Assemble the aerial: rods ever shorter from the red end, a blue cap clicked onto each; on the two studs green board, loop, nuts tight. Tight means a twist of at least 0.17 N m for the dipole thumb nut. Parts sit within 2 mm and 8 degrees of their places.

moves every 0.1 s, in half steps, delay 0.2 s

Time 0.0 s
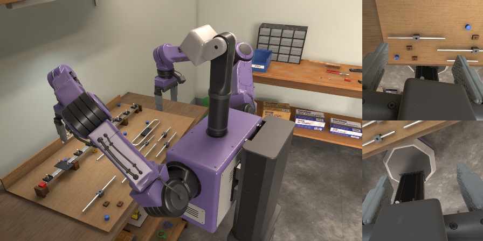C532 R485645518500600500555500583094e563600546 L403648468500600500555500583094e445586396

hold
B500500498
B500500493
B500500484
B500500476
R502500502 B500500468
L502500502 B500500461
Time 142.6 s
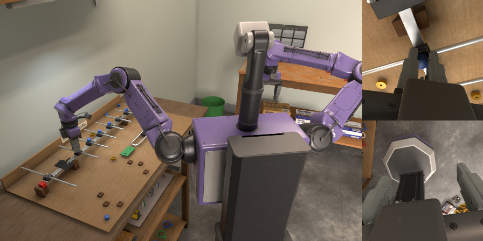C532 R591645527500600500599500511094e662600484 L381696508500600500441500581016e451601483

hold
hold
L500502500
L502506500
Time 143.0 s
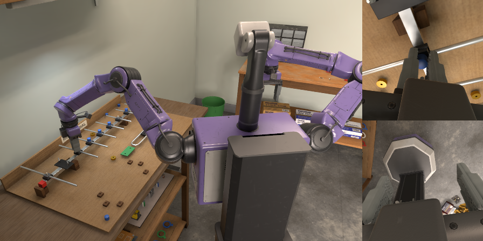C532 R591645527500600500599500511094e663600484 L381696508500600500441500581016e451601483

L502506500
L502504500500500500511
hold
hold
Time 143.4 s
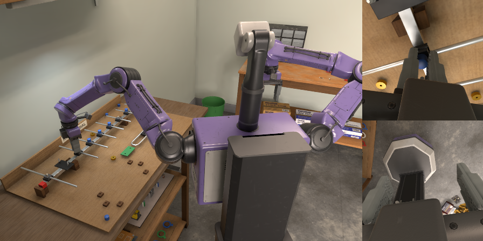C532 R591645527500600500599500511094e662600484 L381697508499600500441500581026e451601483

L500500498
L500498498
L502482496
L507464489
L521442466502500496500
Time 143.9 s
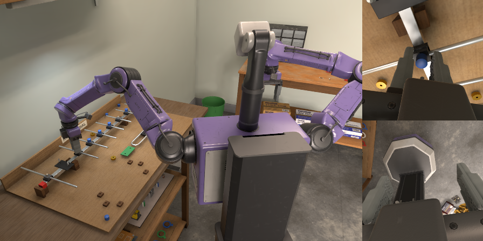C532 R591645527500600500599500511094e663600484 L381696508500600500441500581027e451601483

L539430439506500494504e537436461
L557440411507500489500
L568458392509500489500
L575480384507500487500
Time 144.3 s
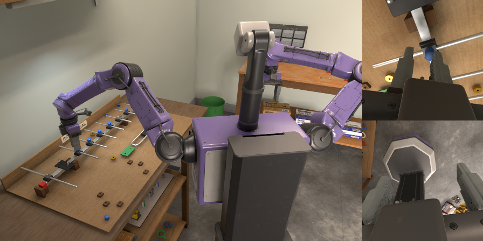C532 R591645527500600500599500511094e662600484 L385687501502600501441500581031e456591477

L577492379507500487500
L579498379507500485500e537460457
L579500379509500485500e541474483
L579500379509500485500e539486507
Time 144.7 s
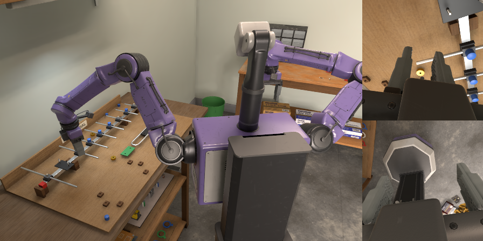C532 R591645527500600500599500511094e662600484 L397683482508599506441500581031e463581466

L577498379509500487500e531494514
L577498379509500487500e521498514
L577498379507500487500e510498505
L577502379507500487500e496502502
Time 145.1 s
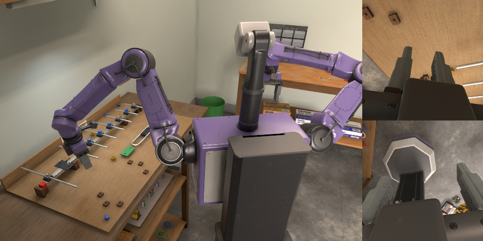C532 R591645527500600500599500511094e662600484 L410683462515598512441500580031e468579467

L577508381507500487500e482506497
L573526386507500487500e459510485
L568548394507502487500e435522485
L551572416505502490500e415536487
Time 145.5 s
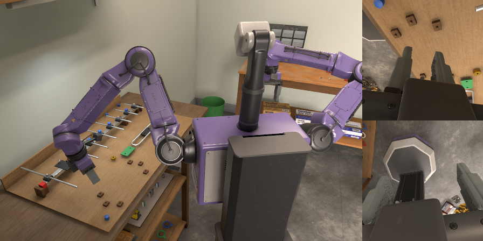C532 R591645527500600500599500511094e662600484 L423684442522596517440499580031e466579466

L537588439e410544483
L521582464500500496500e426538482
L511562483e450526482
L504534494e473516490
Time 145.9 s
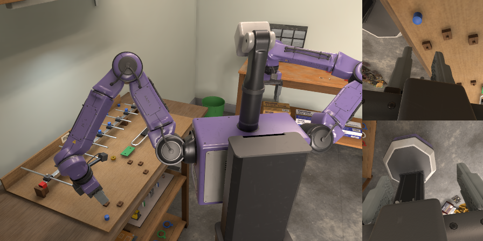C532 R591645527500600500599500511094e663600484 L431695428527594520441500581031e452585463

L502514498e490506497
Le498502500
hold
hold
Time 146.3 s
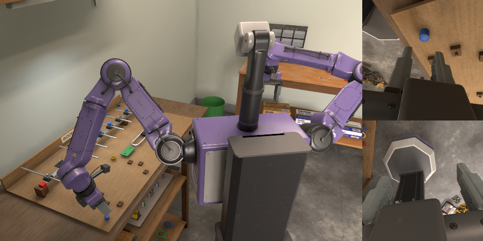C532 R591645527500600500599500511094e662600484 L432701427528594520441500581031e449587461

L500514500
L502530500
L502546502
L500552502
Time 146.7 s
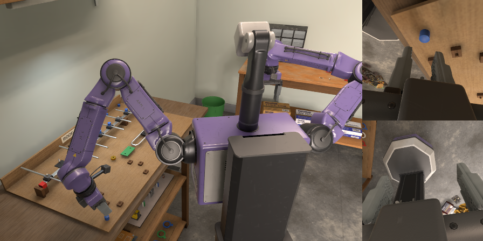C532 R591645527500600500599500511094e662600484 L432703427528594520441501581031e448588461

L500544502
L500532500
L500516500500500502500
hold
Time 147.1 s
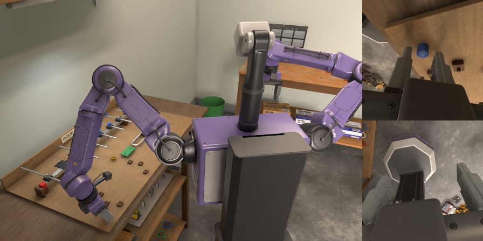C532 R591645527500600500599500511094e662600484 L432711427528594520441501581031e443591458

hold
hold
L500500500500500500469
hold
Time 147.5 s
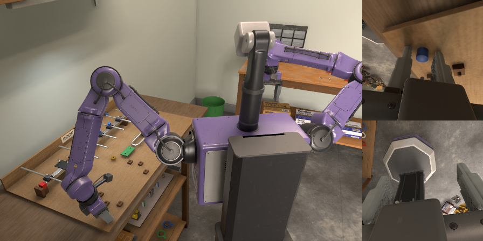C532 R591645527500600500599500511094e662600484 L432712427527594520441500581031e442591458

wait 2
L500498498
L500490498
L500474500
L496444502500502500500
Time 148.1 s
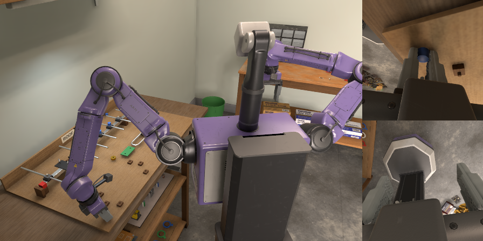C532 R591645527500600500599500511094e662600484 L432712427527594520441500581016e442591458

L491416507500504500500e555468534
L471396516502510500500e565466539
L450394530502518498500
L423412546500526498500
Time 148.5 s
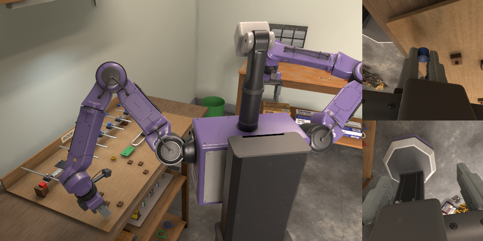C532 R591645527500600500599500511094e662600484 L431702428527594520442500581016e450586462

L404438558500532498500
L391466565500536500500
L385484569502538500500
L383496570502540500500e452534502
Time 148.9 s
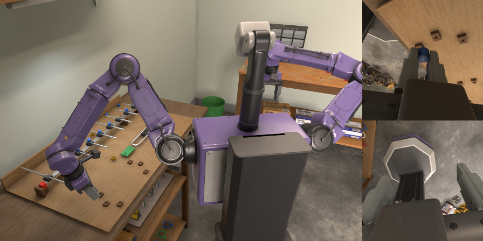C532 R591645527500600500599500511094e662600484 L419688435531594515455500589016e455585465

L381500572502540500500
L381502572500540502500
L379502572500540502500
L379500570500540502500
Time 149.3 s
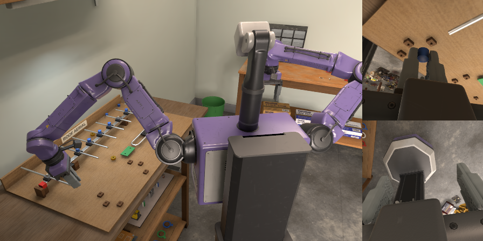C532 R591645527500600500599500511094e663600484 L399687447534594508476500597016e446591465

L381500570502540502500
L387502565502536502500
L398504560502534502500
L421504546502526502500
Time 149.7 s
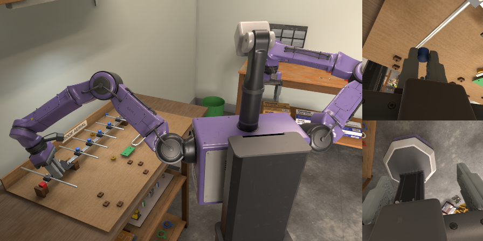C532 R591645527500600500599500511094e663600484 L379687459535594500500501600016e435602463

L444502531502518502500
L469502515
hold
hold
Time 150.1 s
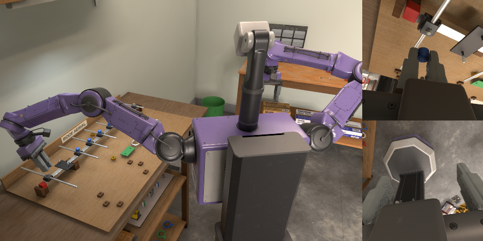C532 R591645527500600500599500511094e663600484 L366687466534594495514500599016e428613460

hold
hold
L502508500
L502518502
L502530502
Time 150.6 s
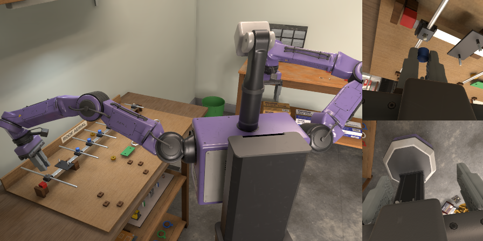C532 R591645527500600500599500511094e662600484 L365687467534594495515500599016e427614460

L500538502500500502500
L500538500
L502536500e497516514
L504536500e497516512
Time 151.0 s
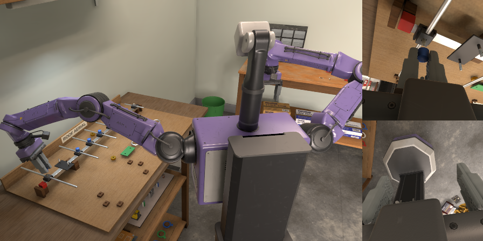C532 R591645527500600500599500511094e662600484 L365692467534594495515500599016e427616461

L504536500
L504530500500500500500
hold
hold
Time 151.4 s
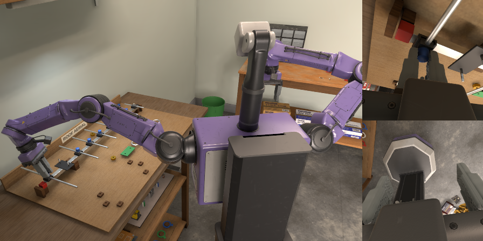C532 R591645527500600500599500511094e662600484 L366696467532595495515500599016e427618463

L504526500
L502518500
L502506500
L500496500
L500490500
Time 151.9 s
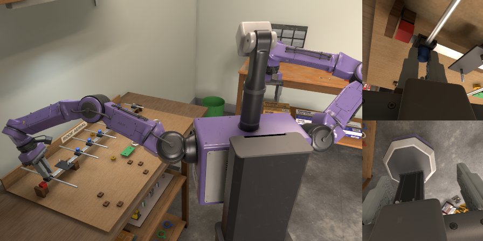C532 R591645527500600500599500511094e663600484 L366696467532595495515500599016e427618462

L500488502
hold
hold
hold
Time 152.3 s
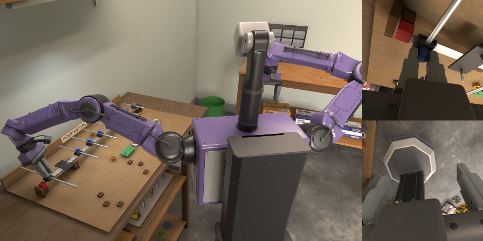C532 R590645527500600500599500511094e662600484 L365695467533594495515500599016e427617462

hold
L500494500
L502490500
L502490500
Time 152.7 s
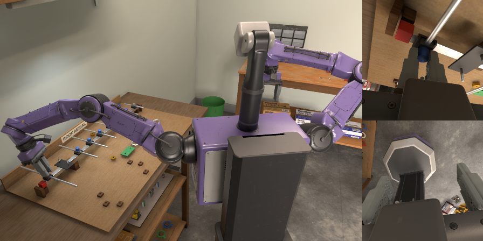C532 R590645527500600500599500511094e662600484 L365695467533594495515500599016e427617462

hold
L500496500
hold
hold
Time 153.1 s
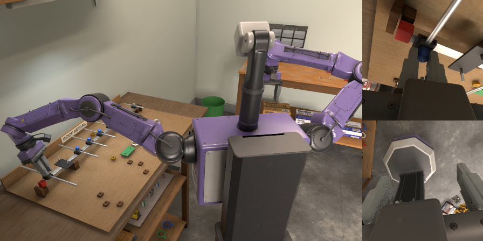C532 R591645527500600500599500511094e662600484 L366694467533594495515500599016e427616462

hold
L502508500
L502516500
L502516500
L500508500500500500511
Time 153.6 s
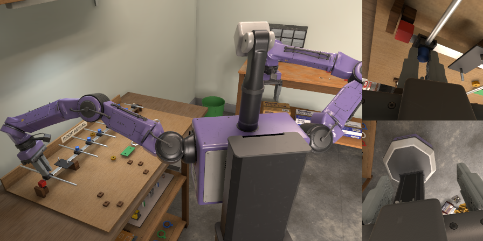C532 R591645527500600500599500511094e662600484 L365694467533594495515500599016e427617462

hold
hold
hold
L500498500
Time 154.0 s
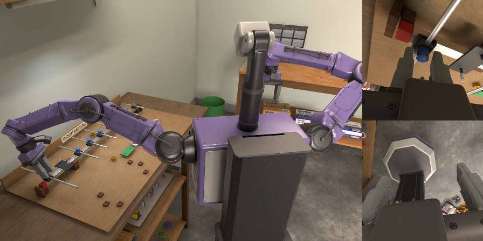C532 R591645527500600500599500511094e662600484 L366696467533594495515500599027e427617462

L500488500
L502472500
L512454499
L522444496
L528454494
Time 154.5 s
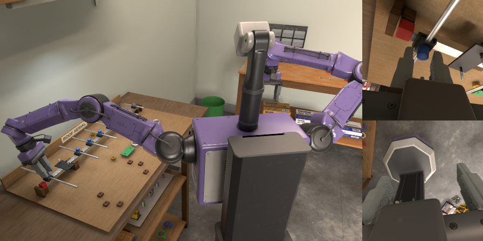C532 R591645527500600500599500511094e662600484 L366693467533594495515500599027e428615462

L527472492
hold
L510498497
hold
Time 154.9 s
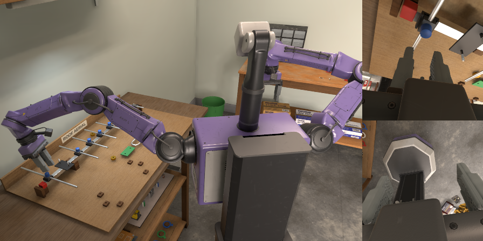C532 R591645527500600500599500511094e662600484 L370686466533594495515500599027e432608463

hold
hold
B501500499
B506500492
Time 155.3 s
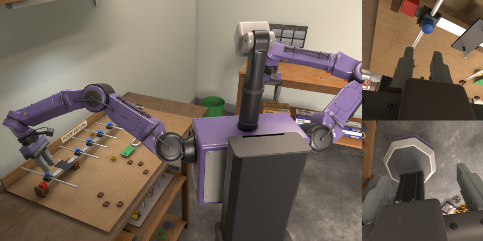C532 R591645527500600500599500511094e662600484 L371686466533594495515500599027e432608463

B516500480
R502502504 L500500506 B528499467
B540499458
L503500510 B549499450
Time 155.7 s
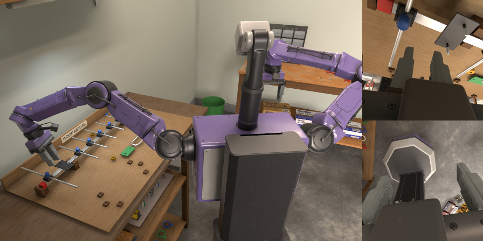C532 R597644529500600501600500503094e666600482 L373686484533594493522500598027e434608478

L500500506 B555498440
R502500500 L500500504500502500500 B558497431
B560497427
L504496502 B559497429
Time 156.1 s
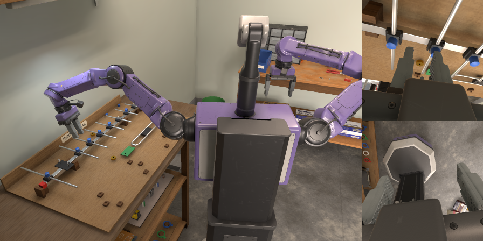C532 R615644542500600500599500485094e674600483 L386687539531594487539500592027e445608520

B555498433
B549498440
B540499451
B530500462
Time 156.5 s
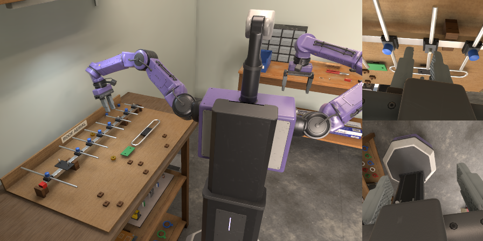C532 R637645552500600500594500466094e683600481 L412686593527594480557501582027e466608563

R498498496 L498500494 B518500477
L495500492
R494498496 L493500491
hold
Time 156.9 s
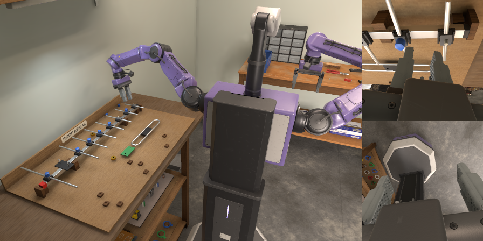C532 R646645554500600500591500460094e686600481 L424686612525594478563501578027e476608578

hold
L502500502500498500500
hold
L500500500
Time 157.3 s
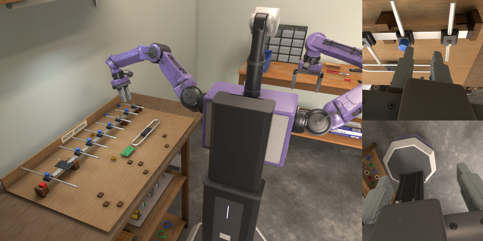C532 R645645553500600500591500460094e686600481 L423686610526594479563500578027e475608577

hold
R500498500
hold
hold
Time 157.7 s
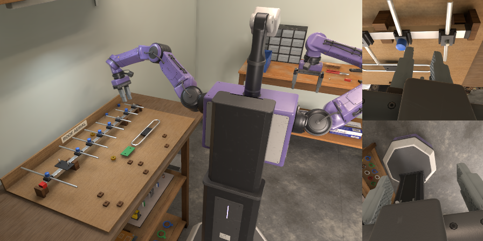C532 R645645553500600500591500459094e686600480 L424686611526594479562500578027e475608578

hold
L486500501502496504500
L468502503507492507500
L438506507511486515500
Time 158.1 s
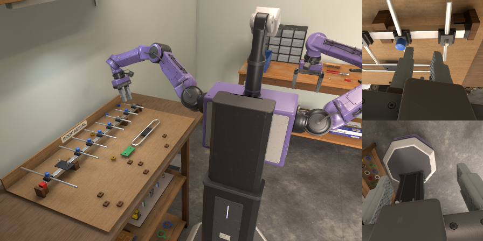C532 R645645553500600500591500459094e686600480 L423686611526594479562500578027e475608578

L412508509516482521500
L393510511516476527500
L385510511518474529504
L391510511516476529500
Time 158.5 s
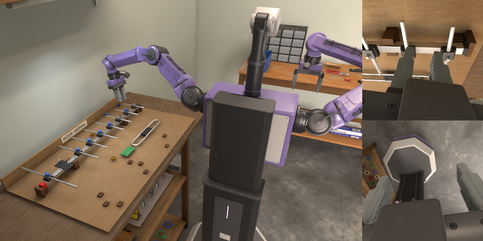C532 R645645553500600500591500459094e686600480 L411687612518598489554500584027e470612576

L400510510514478527500
L424510508510484521500
L448510506507488515500
L472508502
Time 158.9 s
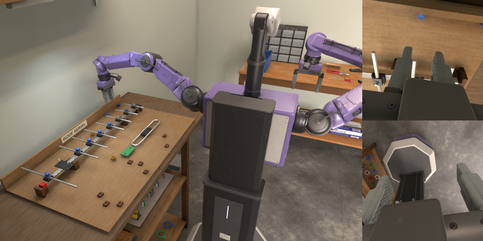C532 R645645553500600500591500459094e686600480 L394689614504600498543500590031e464619574

hold
L496500500
hold
hold
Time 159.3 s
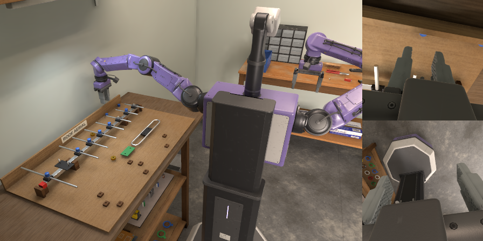C532 R645645553500600500591500459094e686600480 L390690614500600500540500592031e462621573

hold
L500512500
L500526500
L500550500
L500568500
L500580500
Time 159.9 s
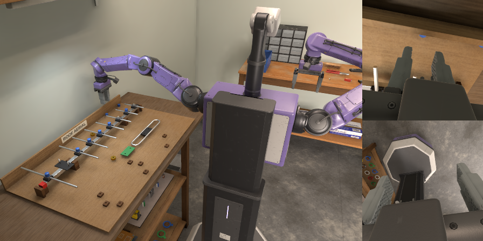C532 R645645553500600500591500459094e686600480 L390692614500600500540500591031e462623573

L500580500
L500572500
L500558500
L500540500
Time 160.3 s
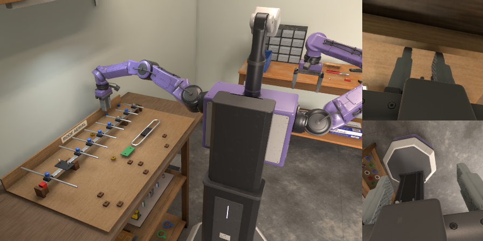C532 R645645553500600500591500459094e686600480 L390706614500600500540500591031e460630574

L500526500
hold
hold
hold
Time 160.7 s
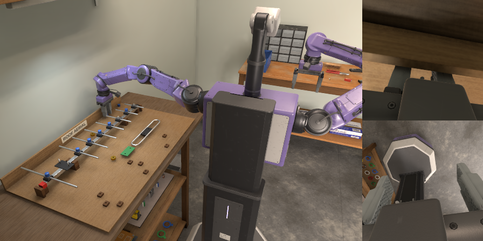C532 R645645553500600500591500459094e686600480 L390713614500600500540500592031e459633574

L500500500
hold
hold
L500500500500500500469
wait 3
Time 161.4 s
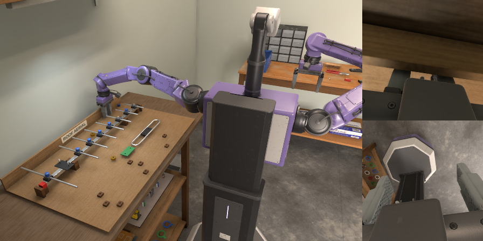C532 R645645553500600500591500459094e686600480 L390713614500600500540500591016e459633574

L500494498
L500484498
L502462498
L506432498e521452508
L515408487
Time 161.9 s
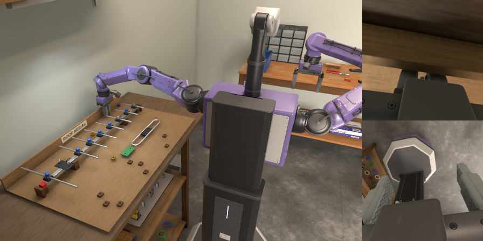C532 R645645553500600500591500459094e686600480 L390712614500600500540500592016e460632574

L528392468
L542398442
L558418419
L570446402
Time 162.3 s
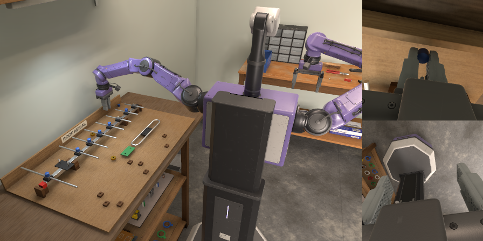C532 R645645553500600500591500459094e686600480 L393697612500600500541500591016e467616575

L580474393e584406493
L580490393
L578500399
L566502416
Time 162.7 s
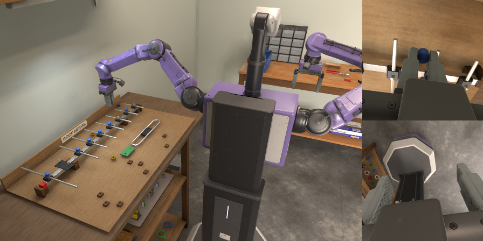C532 R645645553500600500591500459094e686600480 L404688596499600501540499592016e480598574

L547504438
L529504464
L515504483
hold
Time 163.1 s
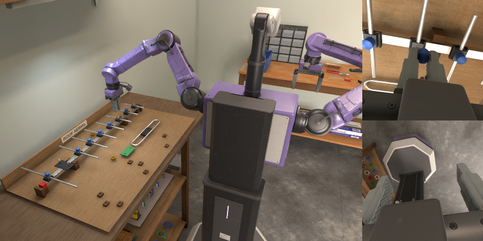C532 R645645553500600500591500459094e686600480 L414688582500600500540500592016e487592572

hold
hold
L500510500
L500520500
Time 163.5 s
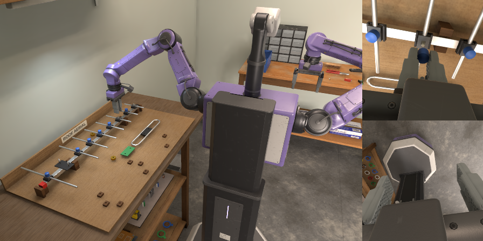C532 R645645553500600500591500459094e686600480 L416688581500600500540500592016e488591571

L502532500
L502538500
L502538500
L500536500
